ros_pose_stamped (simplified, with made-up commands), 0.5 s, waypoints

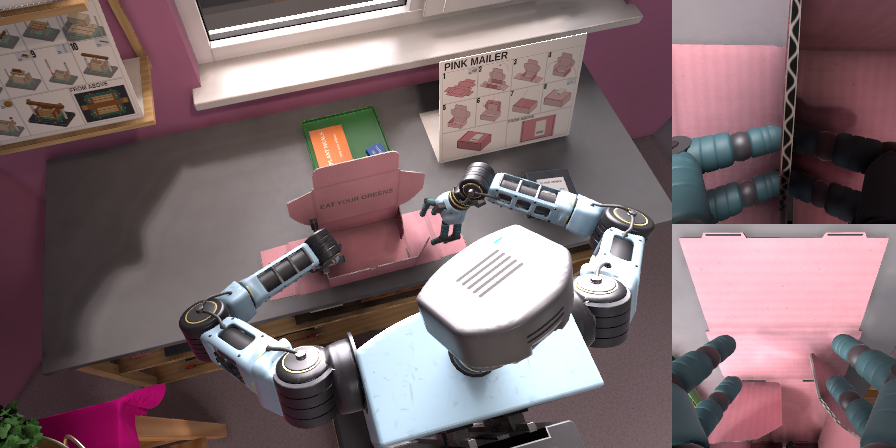R 428 -167 830, -1 28 -96, -100 -2 0, 71, tips 19 -43 129, 19 44 129, -19 43 129, -19 -43 129. L 430 149 779, 23 0 -97, 2 -100 0, 0, tips 19 6 106, 19 -7 105, -19 -6 107, -19 6 107. Base. Camera -7 205 1956, 41 -9 -91, -24 -97 -1
right_pose: {position: {x: 0.4280, y: -0.1670, z: 0.8297}, orientation: {x: -0.708, y: 0.692, z: 0.104, w: 0.098}}
right_gripper: {position: 0.0706}
right_thumb: {thumb_x: 0.0186, thumb_y: -0.0432, thumb_z: 0.1291}
right_index: {index_x: 0.0186, index_y: 0.0436, index_z: 0.1290}
right_middle: {middle_x: -0.0186, middle_y: 0.0430, middle_z: 0.1293}
right_ring: {ring_x: -0.0186, ring_y: -0.0430, ring_z: 0.1291}
left_pose: {position: {x: 0.4297, y: 0.1488, z: 0.7786}, orientation: {x: 0.993, y: 0.008, z: 0.118, w: 0.000}}
left_gripper: {position: 0.0000}
left_thumb: {thumb_x: 0.0185, thumb_y: 0.0061, thumb_z: 0.1063}
left_index: {index_x: 0.0186, index_y: -0.0066, index_z: 0.1051}
left_middle: {middle_x: -0.0186, middle_y: -0.0063, middle_z: 0.1068}
left_ring: {ring_x: -0.0186, ring_y: 0.0065, ring_z: 0.1068}
base: {forward: 0.0000, left: 0.0000, turn_left: 0.000}

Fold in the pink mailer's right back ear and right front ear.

right_pose: {position: {x: 0.4278, y: -0.0912, z: 0.8271}, orientation: {x: -0.710, y: 0.693, z: 0.090, w: 0.087}}
right_gripper: {position: 0.0842}
right_thumb: {thumb_x: 0.0186, thumb_y: -0.0517, thumb_z: 0.1309}
right_index: {index_x: 0.0186, index_y: 0.0518, index_z: 0.1308}
right_middle: {middle_x: -0.0186, middle_y: 0.0526, middle_z: 0.1311}
right_ring: {ring_x: -0.0186, ring_y: -0.0515, ring_z: 0.1309}
left_pose: {position: {x: 0.4287, y: 0.1498, z: 0.7722}, orientation: {x: 0.993, y: 0.007, z: 0.116, w: 0.000}}
left_thumb: {thumb_x: 0.0185, thumb_y: -0.0014, thumb_z: 0.1019}
left_index: {index_x: 0.0186, index_y: 0.0050, index_z: 0.0979}
left_middle: {middle_x: -0.0186, middle_y: 0.0059, middle_z: 0.0974}
left_ring: {ring_x: -0.0186, ring_y: -0.0051, ring_z: 0.0975}
